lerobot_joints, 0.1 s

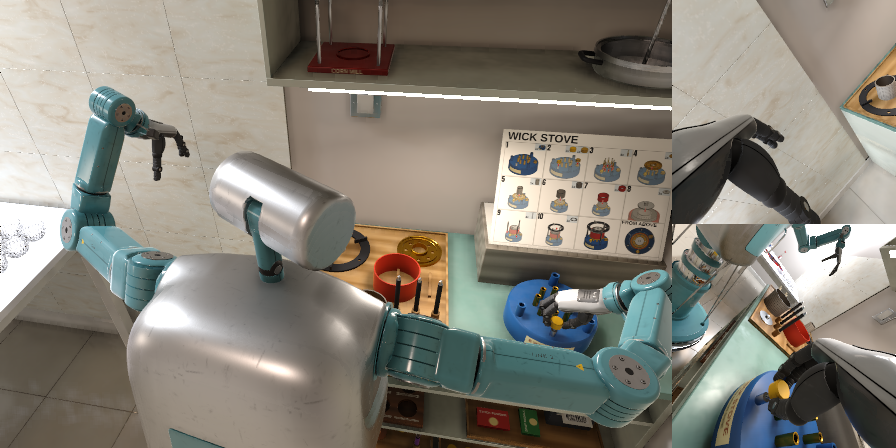R joints 42 79 -33 67 128 -87 -105, 428 -517 107, 20 12 -97, 13 98 14, 19, tips 13 31 124, 24 65 125, 6 65 125. L joints 68 66 -2 107 73 -116 18, 432 449 357, 0 0 -100, -100 0 0, 96, tips 15 12 123, 21 -106 124, 4 -106 125. Torso joints 271. Base. Camera -368 -271 940, 74 26 -62, 32 -95 -2
{"right_j1.pos": 42.1, "right_j2.pos": 79.5, "right_j3.pos": -32.9, "right_j4.pos": 66.7, "right_j5.pos": 127.9, "right_j6.pos": -87.0, "right_j7.pos": -105.4, "right_grip.pos": 20, "right_thumb_x.pos": 13.1, "right_thumb_y.pos": 30.9, "right_thumb_z.pos": 123.7, "right_index_x.pos": 24.2, "right_index_y.pos": 65.4, "right_index_z.pos": 125.1, "right_middle_x.pos": 6.3, "right_middle_y.pos": 65.5, "right_middle_z.pos": 125.0, "left_j1.pos": 68.0, "left_j2.pos": 66.4, "left_j3.pos": -2.3, "left_j4.pos": 106.7, "left_j5.pos": 73.4, "left_j6.pos": -115.7, "left_j7.pos": 18.0, "left_grip.pos": 100, "left_thumb_x.pos": 15.2, "left_thumb_y.pos": 11.9, "left_thumb_z.pos": 123.1, "left_index_x.pos": 21.2, "left_index_y.pos": -105.6, "left_index_z.pos": 124.3, "left_middle_x.pos": 4.1, "left_middle_y.pos": -106.2, "left_middle_z.pos": 125.3, "t1.pos": 270.7, "forward.pos": 0.0, "left.pos": 0.0, "turn_left.pos": 0.0}

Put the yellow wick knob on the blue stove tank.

{"right_j1.pos": 44.9, "right_j2.pos": 77.8, "right_j3.pos": -33.6, "right_j4.pos": 66.2, "right_j5.pos": 123.7, "right_j6.pos": -89.0, "right_j7.pos": -102.2, "right_grip.pos": 4, "right_thumb_x.pos": 14.6, "right_thumb_y.pos": 48.7, "right_thumb_z.pos": 117.9, "right_index_x.pos": 22.7, "right_index_y.pos": 57.2, "right_index_z.pos": 122.9, "right_middle_x.pos": 6.1, "right_middle_y.pos": 56.5, "right_middle_z.pos": 121.9, "left_j1.pos": 68.0, "left_j2.pos": 66.4, "left_j3.pos": -2.2, "left_j4.pos": 106.7, "left_j5.pos": 73.5, "left_j6.pos": -115.6, "left_j7.pos": 18.0, "left_grip.pos": 100, "left_thumb_x.pos": 15.1, "left_thumb_y.pos": 11.9, "left_thumb_z.pos": 123.1, "left_index_x.pos": 21.2, "left_index_y.pos": -105.6, "left_index_z.pos": 124.3, "left_middle_x.pos": 4.1, "left_middle_y.pos": -106.1, "left_middle_z.pos": 125.3, "t1.pos": 270.6, "forward.pos": -0.1, "left.pos": -0.2, "turn_left.pos": 0.0}
